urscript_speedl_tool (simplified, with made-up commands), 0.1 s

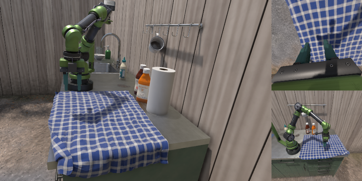R -250 251 691, 0 100 0, 94 0 34, 42. Camera 385, 3 32 95, 99 -11 0

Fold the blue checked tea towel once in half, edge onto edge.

speedl(in_tool([-0.047, -0.065, -0.022, 0.00, 0.00, 0.00]), a=5)
rq_move(142)
